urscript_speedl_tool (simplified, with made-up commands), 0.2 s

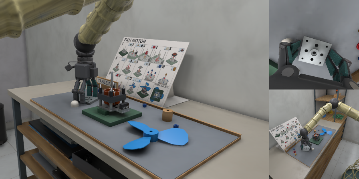R -194 300 978, 0 100 0, 35 0 94, 90. Camera 326, 1 26 97, 100 -3 0

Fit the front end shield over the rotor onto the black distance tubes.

speedl(in_tool([0.000, 0.000, 0.000, 0.00, 0.00, 0.00]), a=5)
rq_move(90)
